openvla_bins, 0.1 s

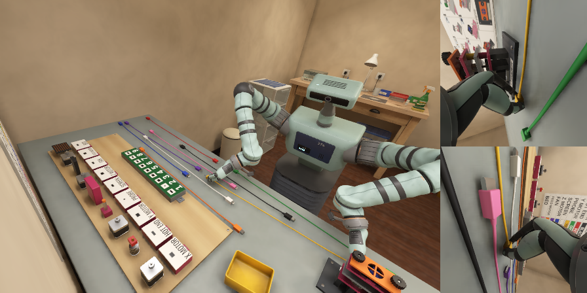R -39 134 848, -67 34 66, -58 33 -75, 5, tips 13 26 105, 13 51 106, 5 36 62. L 427 361 577, 46 89 1, 60 -31 74, 5, tips 12 -26 104, 13 -51 105, 5 -37 62. Base. Camera 565, 12 -85 -51

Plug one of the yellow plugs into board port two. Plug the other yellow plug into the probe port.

128 126 127 128 128 128 0 128 129 127 128 127 128 128 128 128 128 126 127 128 128 128 0 128 126 128 128 129 128 128 128 128 128 128 128
